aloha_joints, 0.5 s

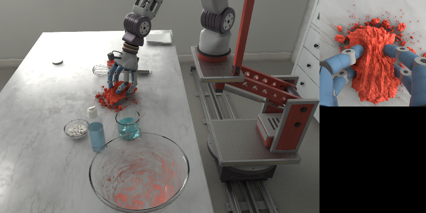R joints -41 27 113 0 15 91, 738 401 43, 32 28 -90, 66 -75 0, 28, tips 19 -21 146, 18 24 146, -18 35 146, -18 -33 146. Torso joints 412. Base. Camera 619 1313 645, -3 -79 -61, -100 4 0
[-0.721, 0.469, 1.973, -0.006, 0.254, 1.580, 0.22, 0.019, -0.021, 0.146, 0.018, 0.024, 0.146, -0.018, 0.035, 0.146, -0.018, -0.033, 0.146, 0.412, 0.000, 0.000, 0.000]

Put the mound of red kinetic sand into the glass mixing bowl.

[-0.758, 0.349, 1.901, -0.002, 0.439, 1.573, 0.04, 0.018, -0.007, 0.142, 0.018, 0.006, 0.141, -0.018, 0.018, 0.143, -0.018, -0.015, 0.142, 0.412, 0.000, 0.000, 0.000]
